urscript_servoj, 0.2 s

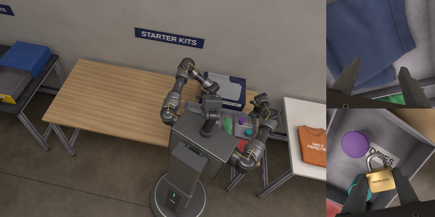R joints 94 6 -125 51 -64 25 -109, 661 -180 105, -1 0 -100, 93 -36 -1, 39. L joints 107 21 -113 121 -68 5 92, 440 150 177, 0 0 -100, 100 -9 0, 60. Torso joints 770. Base. Camera -650 -149 1681, 49 31 -81, 59 -81 5
servoj([1.6422, 0.1006, -2.1877, 0.8882, -1.1215, 0.4359, -1.9098]) # right
rq_move(164) # right
servoj([1.8588, 0.3699, -1.9663, 2.1056, -1.1865, 0.0845, 1.6097]) # left
rq_move(117) # left
set_torso([0.770])
set_base([0.000, 0.000, 0.0000])

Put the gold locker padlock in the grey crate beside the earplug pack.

servoj([1.6248, 0.0837, -2.2024, 0.8502, -1.1034, 0.4411, -1.9288]) # right
rq_move(177) # right
servoj([1.8594, 0.3685, -1.9650, 2.1086, -1.1867, 0.0841, 1.6142]) # left
set_base([0.000, 0.000, -0.0004])
